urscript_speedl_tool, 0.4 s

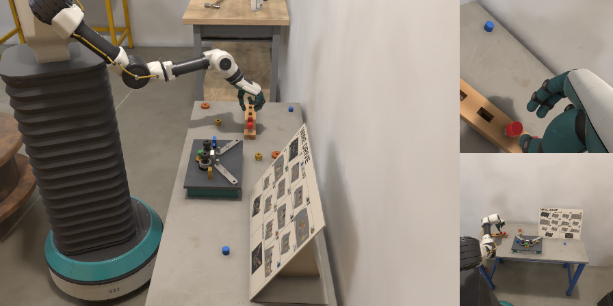R 75 789 1451, 0 100 0, 100 0 9, 29, tips 15 25 124, 24 68 125, 6 69 125, -10 40 66, -22 39 60. Base. Camera 1696, 0 57 82, 100 0 0

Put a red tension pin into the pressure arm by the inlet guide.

speedl(in_tool([-0.002, 0.002, 0.099, 0.00, 0.00, 0.00]), a=5)
rq_move(180)
set_thumb([0.000, 0.000, 0.000])
set_index([0.000, 0.000, 0.000])
set_middle([0.000, 0.000, 0.000])
set_ring([0.000, 0.000, 0.000])
set_little([0.000, 0.000, 0.000])
set_base([0.000, 0.000, 0.000])
